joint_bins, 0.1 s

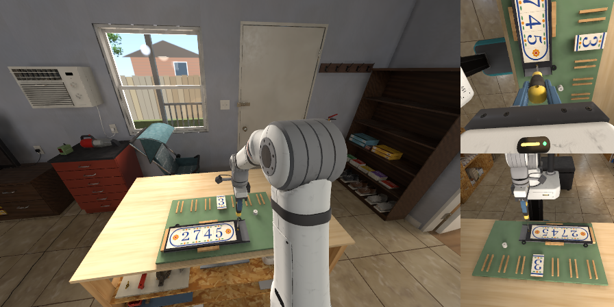R joints -2 15 115 0 51 -86, 504 19 208, -1 0 -100, 100 -3 -1, 31. Torso joints 531. Camera 13 136 749, 87 -14 -48, -16 -99 0

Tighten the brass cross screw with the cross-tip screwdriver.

128 128 128 128 128 131 52 128
